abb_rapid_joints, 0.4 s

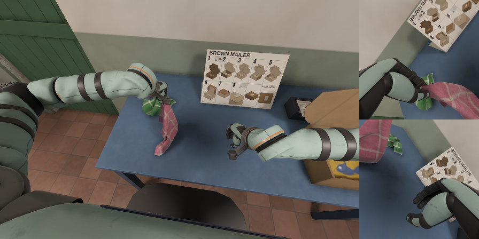R joints 60 62 -84 139 51 -88 112, 343 -139 212, 0 0 -100, 97 25 0, 20, tips 13 23 104, 18 55 105, 4 56 106. L joints 57 54 -59 122 70 -96 98, 447 135 269, 0 0 -100, -99 14 0, 0, tips 12 -31 105, 18 -42 105, 3 -39 106. Torso joints 384. Base. Head 9 54. Camera 74 11 704, 56 9 -82, 15 -99 0
T_ROB_R: MoveAbsJ [60.0,61.8,-83.6,139.2,51.2,-87.7,112.4], vmax, fine, tool0;
T_ROB_R: g_MoveTo 20.2;
T_ROB_R: Set_thumb [12.7,23.0,104.3];
T_ROB_R: Set_index [17.9,55.4,105.1];
T_ROB_R: Set_middle [3.6,56.1,105.6];
T_ROB_L: MoveAbsJ [56.6,54.2,-59.3,122.1,69.6,-95.7,98.2], vmax, fine, tool0;
T_ROB_L: g_MoveTo 0.0;
T_ROB_L: Set_thumb [12.4,-31.5,105.1];
T_ROB_L: Set_index [17.9,-42.2,105.4];
T_ROB_L: Set_middle [3.2,-38.5,105.6];
Set_torso [383.6];
Set_base [0.0,0.0,0.0];
Set_head [8.6,54.3];

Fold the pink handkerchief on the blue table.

T_ROB_R: g_MoveTo 20.5;
T_ROB_R: Set_thumb [12.6,22.3,104.4];
T_ROB_R: Set_middle [3.6,56.0,105.6];
T_ROB_L: MoveAbsJ [56.6,56.8,-56.5,123.5,70.5,-87.4,85.4], vmax, fine, tool0;
T_ROB_L: g_MoveTo 0.5;
T_ROB_L: Set_thumb [14.1,-44.4,100.9];
T_ROB_L: Set_index [17.0,-34.9,102.5];
T_ROB_L: Set_middle [3.7,-35.0,103.7];
